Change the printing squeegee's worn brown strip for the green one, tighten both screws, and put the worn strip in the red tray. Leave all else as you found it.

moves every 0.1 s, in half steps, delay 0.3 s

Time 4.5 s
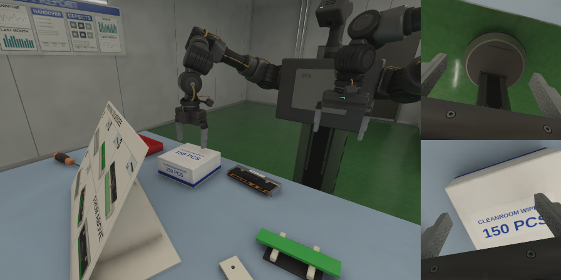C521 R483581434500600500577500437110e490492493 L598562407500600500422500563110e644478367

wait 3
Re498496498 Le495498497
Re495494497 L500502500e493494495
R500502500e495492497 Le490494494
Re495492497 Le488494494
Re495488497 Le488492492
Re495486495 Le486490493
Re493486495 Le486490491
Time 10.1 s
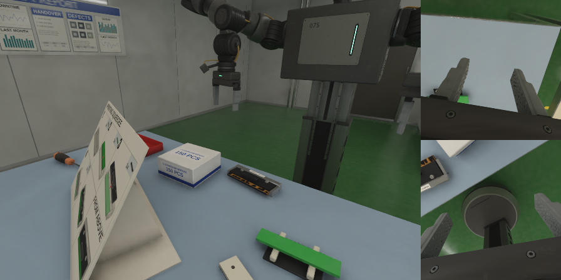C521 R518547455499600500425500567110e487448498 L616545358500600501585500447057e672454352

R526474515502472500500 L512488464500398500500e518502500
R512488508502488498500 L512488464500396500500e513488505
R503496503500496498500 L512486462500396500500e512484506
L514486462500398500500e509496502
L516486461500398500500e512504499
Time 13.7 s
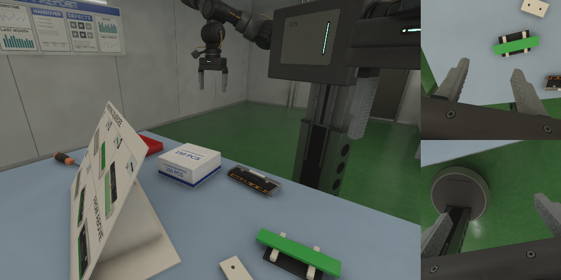C521 R500539487500600500426500567110e481441542 L538529310500600500454500589057e589450330

B539497420
L498498502 B540497418
R500500502 B539497419
B538497420
B537497422
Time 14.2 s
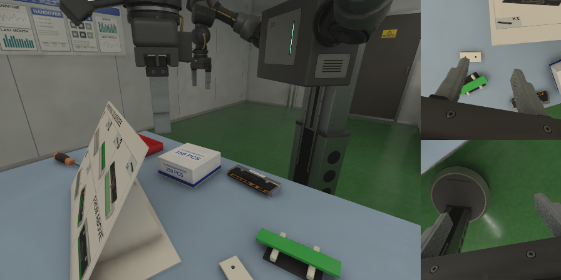C521 R487539515500600500450500587110e487441572 L470529334500600500483500599057e524450338

B535497425
L504498501 B534497428
B533497433
B530498439
B527498444
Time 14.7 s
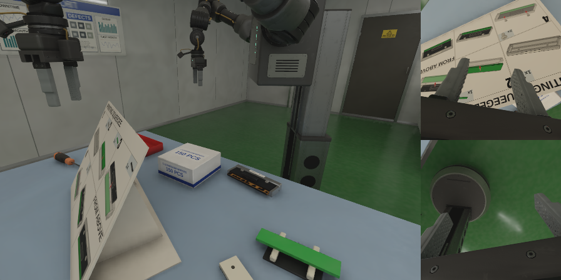C521 R485539546500600500481500598110e501441598 L409529381500600500517500599057e467450364

L503498497 B525498449
B522498454
B518498462
R500500498 L502500498 B515499469
B512499476
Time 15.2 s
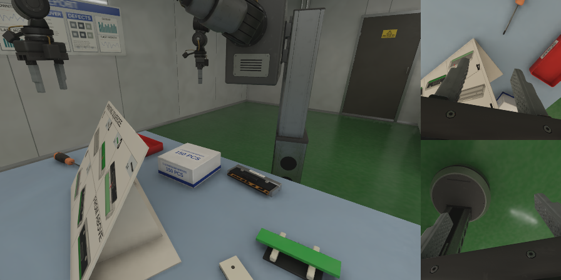C521 R488539567500600500503500600110e515441614 L379529421500600500537500593057e432450392

B508499482
L501500496 B504499488
R502498498 L503498495
hold
hold
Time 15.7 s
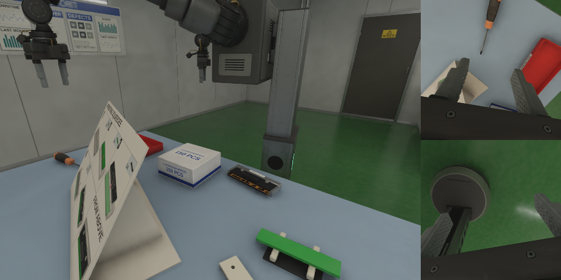C521 R489540574500600500510500599110e520441619 L369530438500600500544500590057e420450404

hold
hold
hold
hold
hold
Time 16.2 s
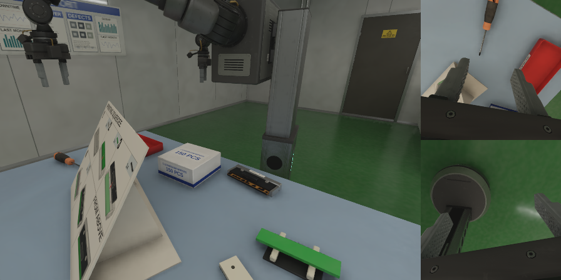C521 R490539574500600500511500599110e521441619 L369529438500600500545500589057e420450404

L503522495 B500500500
L503550493
L504580489500498500500
L505596485
L506608482500498500500
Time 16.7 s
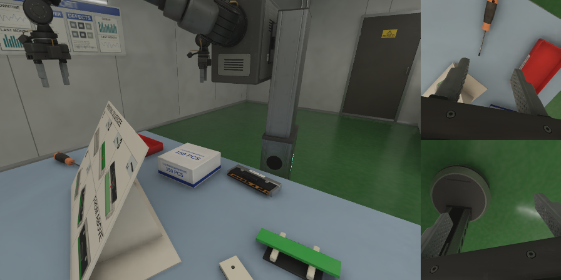C521 R490539574500600500511500599110e521441619 L370532438500600500545500589057e419453403

L507608484500496500500e491554490
L507608486e492560492
L507604486500496502500e493570489
L507606484
L505600485
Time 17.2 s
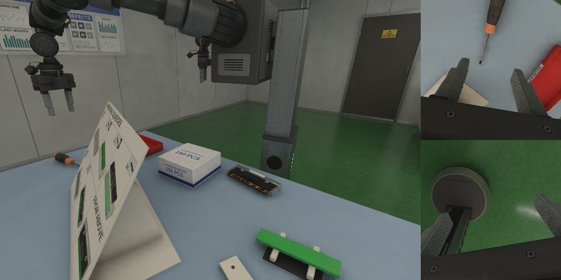C521 R490539574500600500511500599110e521441619 L371558434500600500543500590057e416468400

L505580487
L505552493500498500500
L503526497
hold
hold
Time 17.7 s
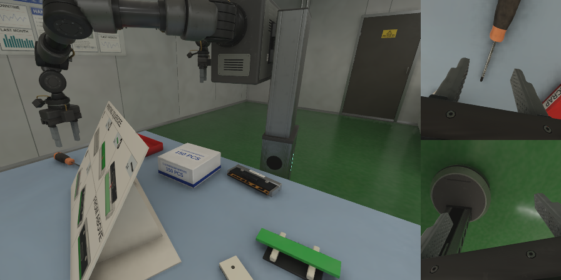C521 R490539574500600500511500599110e521441619 L372583430500600500541500591057e415482399

hold
hold
L491514506500504500500
L483530514500508500500
L476546520500512500500
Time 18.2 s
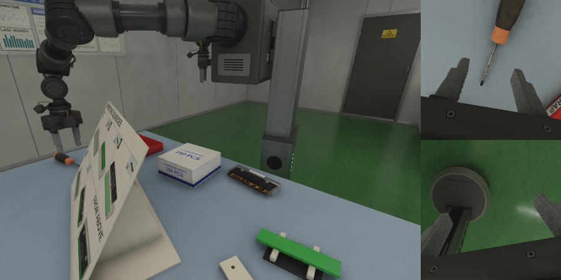C521 R490539574500600500511500599110e521441619 L372585430500600500541500591057e415483400

L474552520500514502500
L481548515500510502500
L489536507
L495528503
L497526503
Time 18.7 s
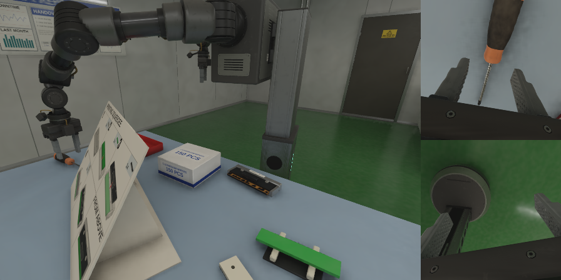C521 R490539574500600500511500599110e521441619 L367596434500600500549500587057e413491410

L498526502
L498522502
L500514500
hold
hold
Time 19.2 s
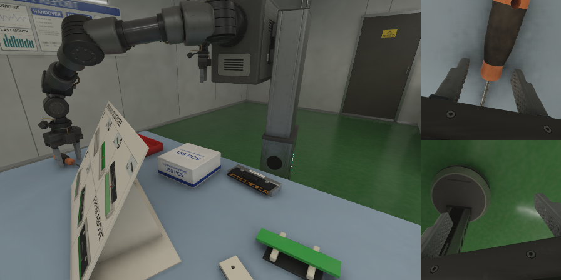C521 R490539574500600500511500599110e521441619 L366602435500600500549500587057e413497414

hold
R500500500500500500460 L500500500500500500460
R500500500500500500460 L500500500500500500460
R500500500500500500460 L500500500500500500460
R500500500500500500469 L500498500500500500460
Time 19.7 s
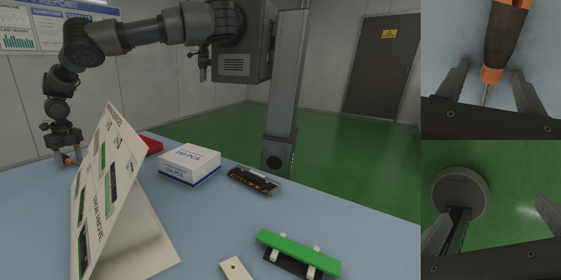C521 R490539574500600500511500599108e521441619 L366603435500600500549500587057e413497414

L500498500500500500466
hold
R492496492 L502490500
R478492474 L502470502
R459484454 L507454503500502500500
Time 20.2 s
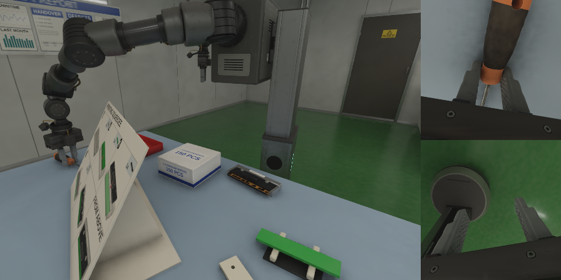C521 R490539574500600500511500599062e521441619 L366603435500600500549500587027e413497414

R440478436500498500500 L514448507
R428476426 L531450518500512498500
R425476423500498500500e433478423 L550450532500530498500
R425474423500496500500e438478420 L567454540500548500500
R427472422e444482418 L576460546500564500500
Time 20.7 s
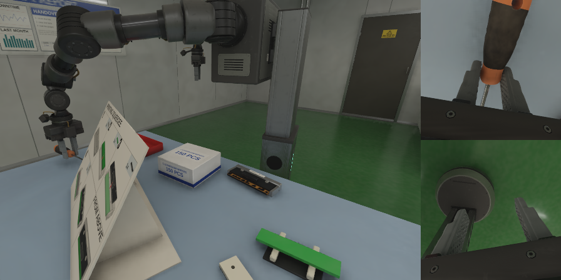C521 R478535562500600500510500599062e508438608 L370593437500600500552500585027e413489408

R429474424e449488421 L573468543500574498500
R428476426500498500500 L564474539500578498500
R436480435 L555476535500578498500
R452486452 L548480530500578500500
R471490472 L546482529500578500500e499488506
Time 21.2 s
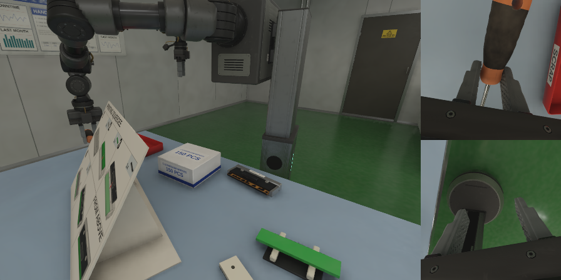C521 R459529542500600500508500600062e493433587 L387583447499600500590500544027e414479404

L541482527500576500500e499498506
L541480527500578500500e499492506
L538482524500576498500e498484511
L538484522500576498500e497482515
L538484522500578500500e498494509
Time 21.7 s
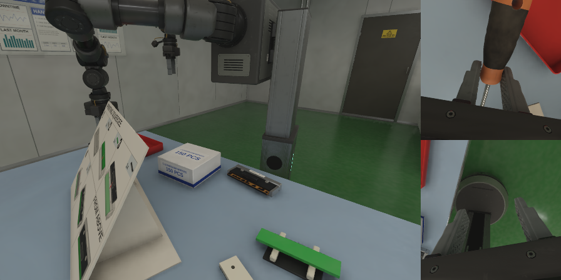C521 R452526535500600500508500600062e490433579 L399578454499600500597501475027e414476405

L538484522500578500500e498500509
L538484522498576500500
L539482526500576500500
L541482526500578500500
L545482527500578500500
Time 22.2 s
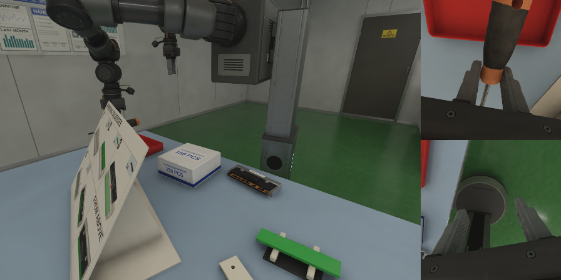C521 R452527535500600500508500600062e489433579 L408574460500600500558500419027e413474408

L547480528500578500500e497478533
L553476533500576500500e497474542
L562472539500578500500e497474550
L571470543500572500500e499474558
L576470546500562498500
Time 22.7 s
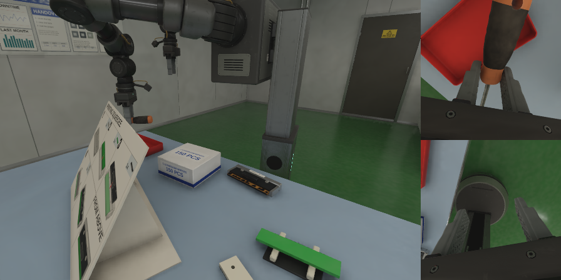C521 R452527535500600500508500600062e490433579 L420569467499600500492500400027e413469416

L567472540500548498500
L548478530500530498500
L529488518500516500500
L512494506500506500500
R500500498 L502498500
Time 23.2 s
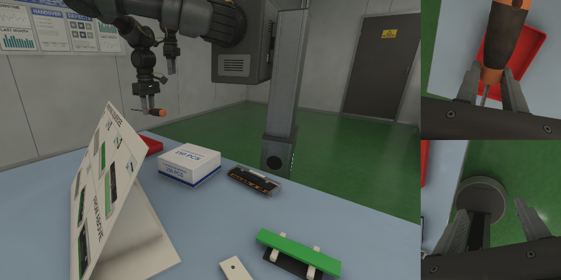C521 R452526536500600500508500600062e490433579 L437562478500600500445500416027e413463430

hold
hold
hold
B499500504
B497500510
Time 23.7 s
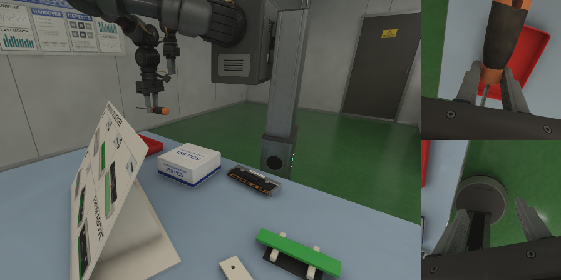C521 R452526535500600500508500600062e490433579 L438562478500600500443500418027e413462432

B494500518
B491500526
B489500533
R503498495 L503498497 B487500539
B485499546
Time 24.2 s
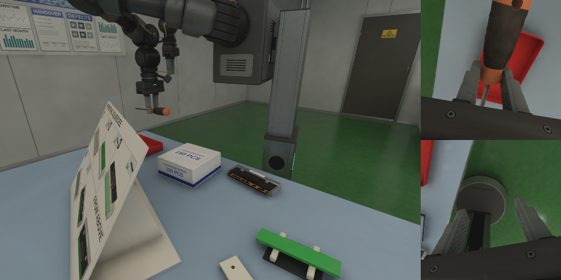C521 R451527528500600500501500600062e487433575 L441562470500600500448500414027e418462424

L502500498 B483499552
B481499557
R502498498 B479499562
B478499566
B476498571
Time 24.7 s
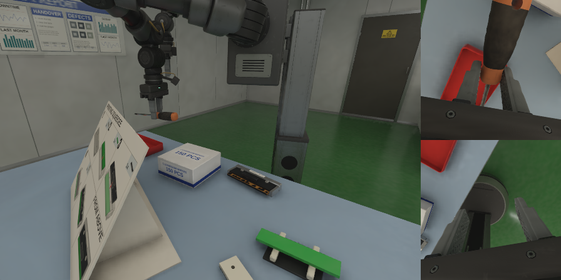C521 R452527504500600500482500598062e478433558 L454562445500600500466500406027e438462397

R502500500 L502498500 B475498574
B474498577
B473498579
B473498580
R500498502498498500500 B473498581
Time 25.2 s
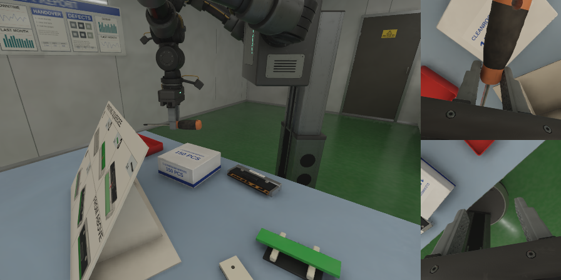C521 R460527474500600500457500591062e472434531 L477562418500600500491500400027e478462365

B473498583
B473498581
B473498581
B474498578
R500500502 B475498576
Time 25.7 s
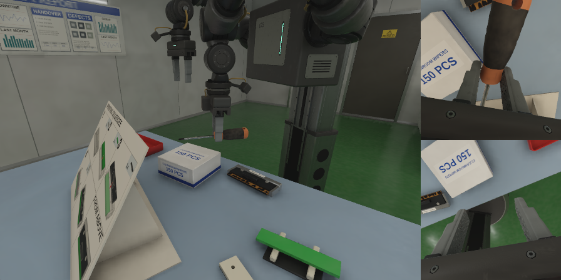C521 R483526439500600500429500570062e474434500 L518562392500600500525500403027e532462344

B476498571
B478498567
B479498565
B480498559
B482498553
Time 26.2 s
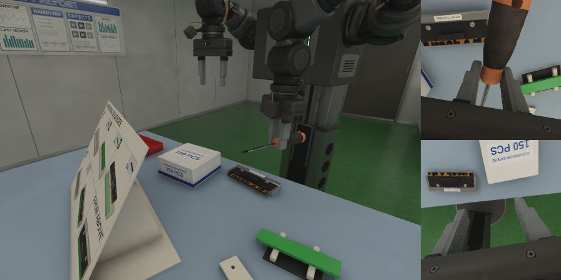C521 R508526419500600500413500550062e484434473 L553562383500600500549500413027e584462340

R498500502 B484499548
B486499541
L496500501 B488499535
L496500501 B491499529
R498500502500502500500 B494499521
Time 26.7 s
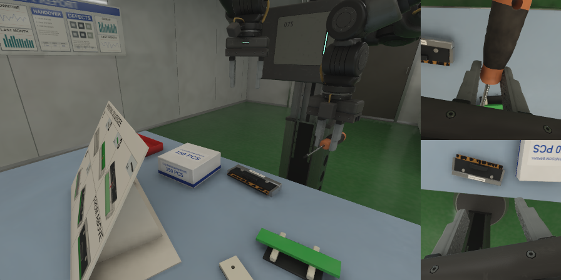C521 R529526409500600500405500532062e495434457 L581562382500600500565500424027e619462346

B496499515
R496500501 L496498501
L496498501
hold
hold
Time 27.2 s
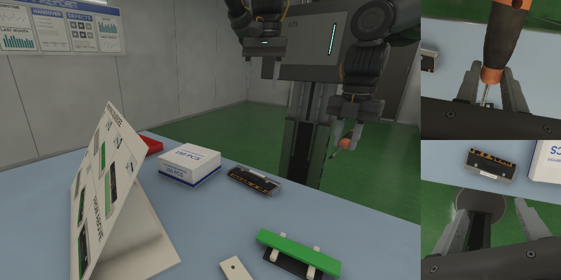C521 R537526406500600500403500526062e500434452 L591562383500600500570500429027e631462349

hold
hold
hold
hold
L480498511501492506500 B500500500
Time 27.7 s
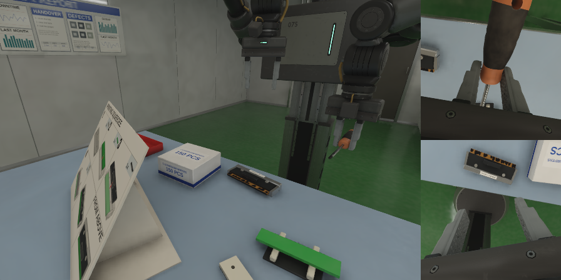C521 R537526406500600500403500526062e500434452 L590562383500600500570500429027e631462349

L462498521505480513500
L444498531509466522500
L434498536515454531500
L436498535521448536500
L445498529525448535500
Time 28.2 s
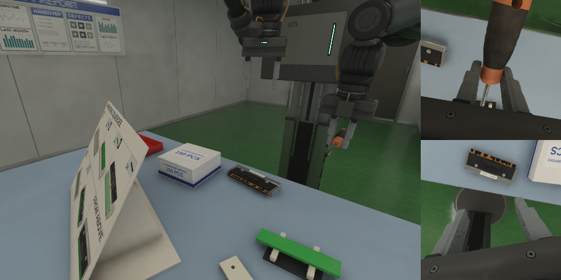C521 R536526406500600500403500526062e500434452 L583561386491600502579508439027e630464349

L452496525527448535500e546546487
L456494522530448534500e551552488
L460494522534450533500e561560490
L461494519538454532500
L463492519542456531500
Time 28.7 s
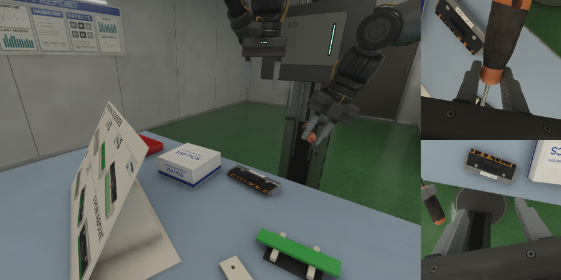C521 R537526406500600500403500526062e500434452 L568561395456589512589545491027e639476346

L465492518544458531500
L465492518548458530500
L467492518549462528500
L467490516551466527500
L465490516554468529500e543582525
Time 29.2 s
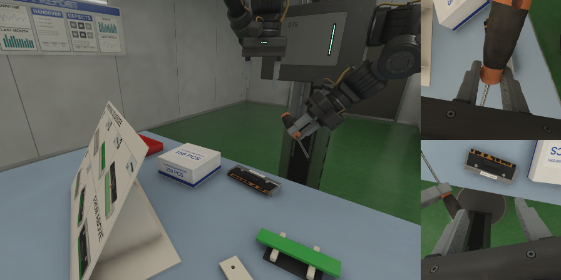C521 R537526406500600500403500526062e500434452 L559559399431570520571559538027e655496346

L463490519556470528500
L461490519557474526500
L460490524559480525500
L455490527562482527500
L446488531559486525500
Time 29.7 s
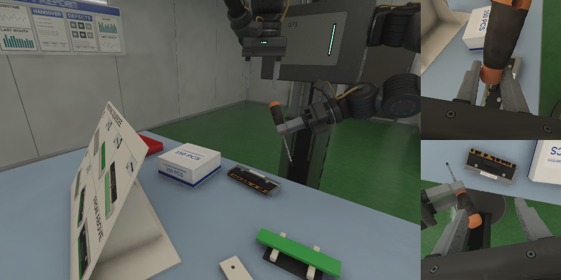C521 R537526406500600500403500526062e500434452 L550557404412541525543542580027e664516352

L440488532554490522500
L448492531541494517500e458558532
L462496523527496510500
L480498513513498505500
hold
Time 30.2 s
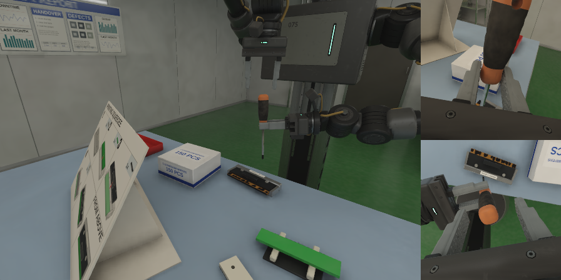C521 R536526406500600500403500526062e500434452 L536554412404508527528503596027e657536362

hold
hold
hold
R499516513
R500532525500502500500
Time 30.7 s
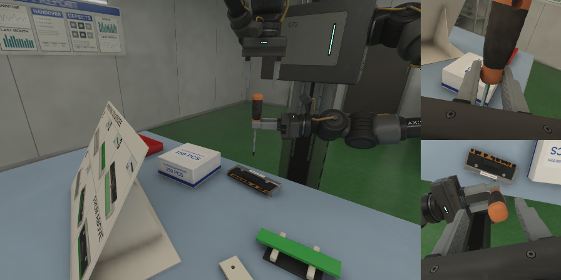C521 R537526406500600500403500526062e500434452 L534554413404506527527500596027e655538363

R500548527
R499554523500502500500
R500556516
R500554508
R500554502
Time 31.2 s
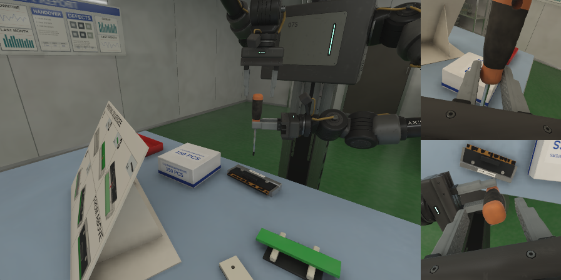C521 R537535411500600500404500527062e496439450 L534554413404506527527500596027e655538363

R500550500
R500546500
R500536500
R500520500
R500508502 L500498502
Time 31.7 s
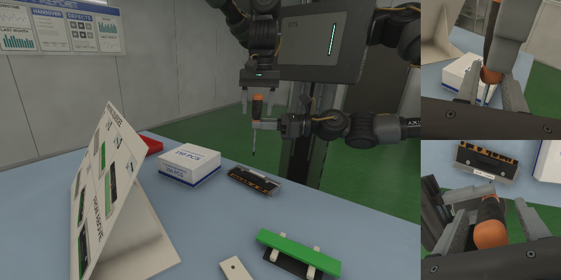C521 R536550412500600500404500527062e495449446 L534554413404506527527500596027e655538363

hold
hold
hold
R500498500500500500460
R500498500500500500460e506494499 L500500500
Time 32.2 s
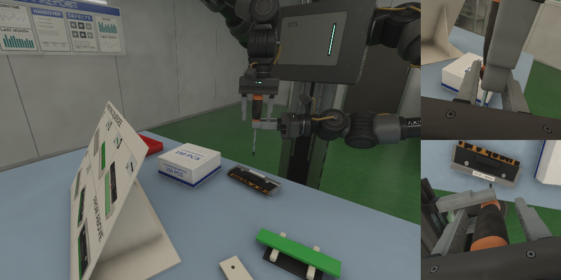C521 R536552412500600500404500527062e495451445 L534554413404506527527500596027e655538363

R500500500500500500460
R500500500500500500460
R500500500500500500460
R500500500500500500471
hold
hold
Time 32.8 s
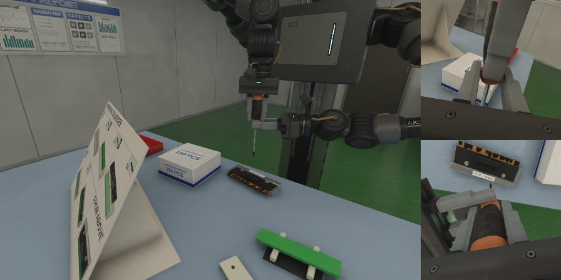C521 R536552412500600500404500527029e495450445 L534554413404506527527500596027e655538363

hold
hold
L500500500500500500540
L500500500500500500540
L500500500500500500540
L500500500500500500540
L500500500500500500538
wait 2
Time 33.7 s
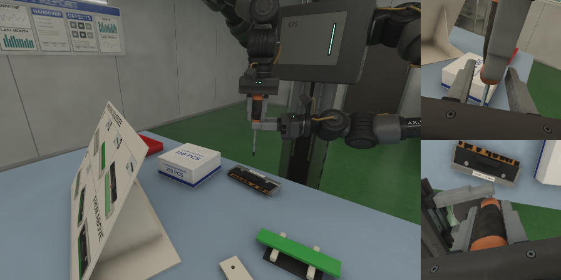C521 R536552412500600500404500527029e495450445 L534554413404506527527500596055e655538363

hold
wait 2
L512498497
L531498493
R504500501500508500500 L553504482
R512504499500520500500 L569514468498502498500
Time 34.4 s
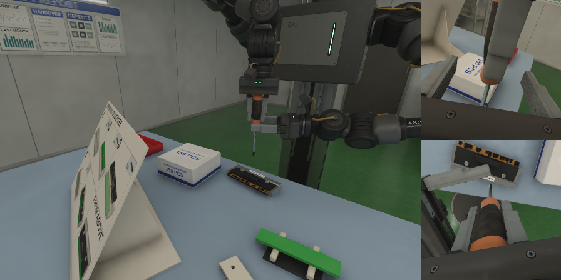C521 R536552412500600500404500527029e495450445 L535554412404506527527500596086e656538363

R520508497500540500500 L564532459491506488500
R523510495500564500500 L543550455484510473500e530440469
R521512495500582500500 L524556460477514462500e499430459
R519512496500592500500 L511552467474516459500e476432460
R516508496500596500500 L508546473474518459500e462432461
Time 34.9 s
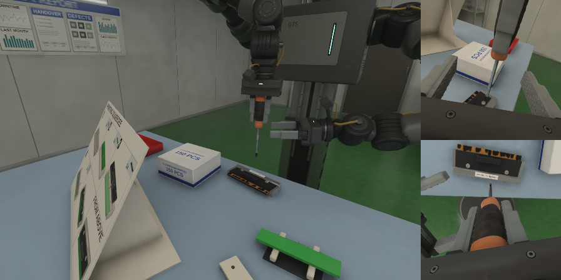C521 R541553411500600500419500559029e496453443 L550562403407520531532504595086e669529360

R516506498500598500500 L508540480474518457500
R514506499500598500500e506518490 L510538479474520457500
R516508498500598500500e508518490 L510536479476522458500
R514508499500598500500e506520490 L511536477478522458500
R514508499500598500500e506524490 L511538477478522456500
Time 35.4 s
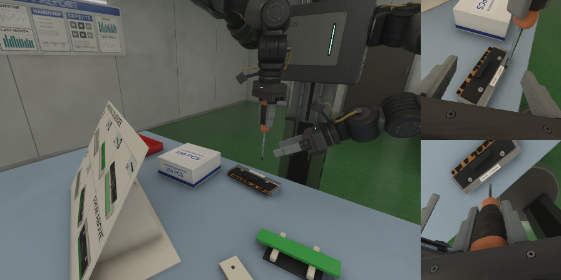C521 R544556410500600500484500599029e498459440 L552572397424555535548510587086e659512350

R514506497500600500500e506524490 L512542473478524458500
R514506497500598500500e510512491 L513548466480524459500
R516506496500598500500e515496493 L513546466484520465500
R520508497500598500500e516502490 L510538471490514476500
R522510497500592500500e514516489 L506524482495508487500
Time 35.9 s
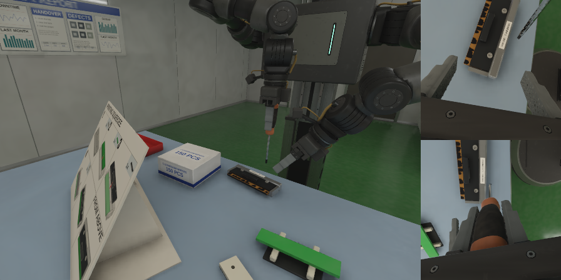C521 R548558410500600500566500575029e500464438 L555583390457584534567505574086e638499347

R526512496500584500500e515526486
R523510495500566500500e514522489 L500502498
R518508498500542500500e512516491 L500500500
R510504500500522500500e503504497
hold
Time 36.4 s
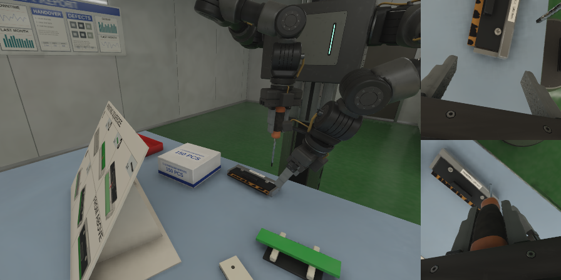C521 R554560408500600500600500508029e504468435 L556588386470590532572500569086e630497349

hold
hold
R500500500500500500500
L500502500
L498514502505500505500
L495528505513502511500
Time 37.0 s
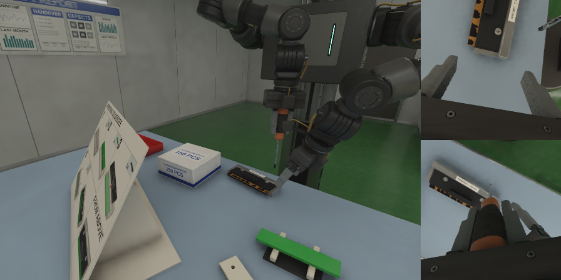C521 R555561408500600500600500499029e505468434 L556588386469590532572500569086e630497349

L492540510519502518500
L490540510521500522500
L492536510516500515500
L492528508
L488522511501500504500
